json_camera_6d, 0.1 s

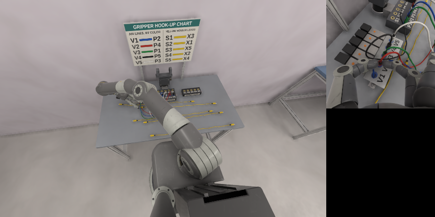R -252 -117 1051, 60 9 80, 53 71 -47, 9, tips 0 -18 158, 30 125 157, 0 14 161, -30 125 157. Base. Camera 1762, 0 -52 -86
{"arm": {"position": [-0.252, -0.117, 1.051], "rotation": [0.603, -0.703, -0.377, 0.527, 0.706, -0.473], "gripper": 0.009, "thumb": [0.000, -0.018, 0.158], "index": [0.030, 0.125, 0.157], "middle": [0.000, 0.014, 0.161], "ring": [-0.030, 0.125, 0.157]}, "base": [0.000, 0.000, 0.000]}

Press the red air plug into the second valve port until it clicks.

{"arm": {"position": [-0.252, -0.116, 1.053], "rotation": [0.603, -0.703, -0.377, 0.527, 0.706, -0.473], "gripper": 0.000, "thumb": [0.000, -0.007, 0.151], "index": [0.030, 0.118, 0.163], "middle": [0.000, -0.004, 0.149], "ring": [-0.030, 0.118, 0.163]}, "base": [0.000, 0.000, 0.000]}
